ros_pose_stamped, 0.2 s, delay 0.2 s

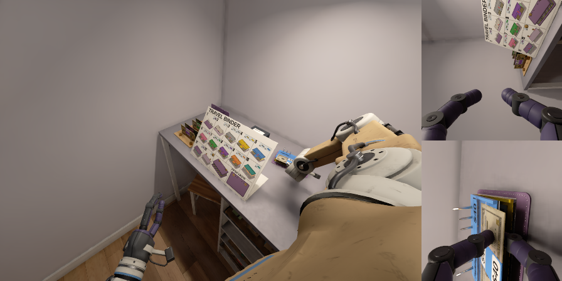R 203 -774 39, 14 -80 -59, -12 57 -81, 0, tips 0 -4 144, 0 7 146. L 369 -104 229, 66 -75 0, 0 0 -100, 23, tips 0 20 146, 0 -20 147. Base. Head -40 39. Camera 78 -58 669, 59 -50 -63, -65 -76 0
right_pose: {position: {x: 0.2035, y: -0.7739, z: 0.0386}, orientation: {x: -0.087, y: 0.887, z: -0.453, w: 0.032}}
right_gripper: {position: 0.0000}
right_thumb: {thumb_x: 0.0000, thumb_y: -0.0042, thumb_z: 0.1437}
right_index: {index_x: 0.0000, index_y: 0.0072, index_z: 0.1465}
left_pose: {position: {x: 0.3688, y: -0.1041, z: 0.2292}, orientation: {x: -0.250, y: 0.661, z: -0.661, w: 0.252}}
left_gripper: {position: 0.0233}
left_thumb: {thumb_x: 0.0000, thumb_y: 0.0201, thumb_z: 0.1459}
left_index: {index_x: 0.0000, index_y: -0.0198, index_z: 0.1470}
base: {forward: 0.0000, left: 0.0000, turn_left: 0.000}
head: {pan: -0.701, tilt: 0.681}

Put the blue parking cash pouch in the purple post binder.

right_pose: {position: {x: 0.2035, y: -0.7743, z: 0.0350}, orientation: {x: -0.089, y: 0.902, z: -0.422, w: 0.029}}
right_thumb: {thumb_x: 0.0000, thumb_y: 0.0218, thumb_z: 0.1267}
right_index: {index_x: 0.0000, index_y: -0.0358, index_z: 0.1105}
left_pose: {position: {x: 0.3690, y: -0.1048, z: 0.2292}, orientation: {x: -0.250, y: 0.661, z: -0.661, w: 0.252}}
left_gripper: {position: 0.0234}
left_thumb: {thumb_x: 0.0000, thumb_y: 0.0207, thumb_z: 0.1455}
left_index: {index_x: 0.0000, index_y: -0.0196, index_z: 0.1470}
base: {forward: -0.0002, left: 0.0000, turn_left: 0.000}
head: {pan: -0.699, tilt: 0.681}
